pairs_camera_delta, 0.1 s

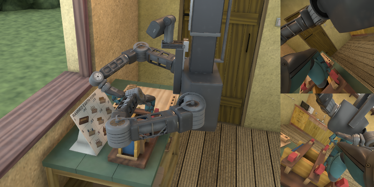R -104 76 1701, 23 89 39, 93 -8 -37, 0, tips 21 44 80, 17 48 124, 6 43 75, -10 40 67. L 64 100 1656, 13 76 63, -53 59 -61, 0, tips 21 -44 80, 17 -48 124, 6 -43 75, -10 -40 66. Base. Camera 1104, 0 -89 -46

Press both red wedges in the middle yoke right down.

R: position x=-2 y=+7 z=+5 thumb thumb_x=+0 thumb_y=+0 thumb_z=+0 index index_x=-1 index_y=+0 index_z=+0 middle middle_x=+0 middle_y=+0 middle_z=+0 ring ring_x=+0 ring_y=+0 ring_z=+0 | L: position x=+1 y=+7 z=+3 thumb thumb_x=+0 thumb_y=+0 thumb_z=-1 index index_x=+0 index_y=+1 index_z=+0 middle middle_x=+0 middle_y=+0 middle_z=+0 ring ring_x=+0 ring_y=+0 ring_z=+0
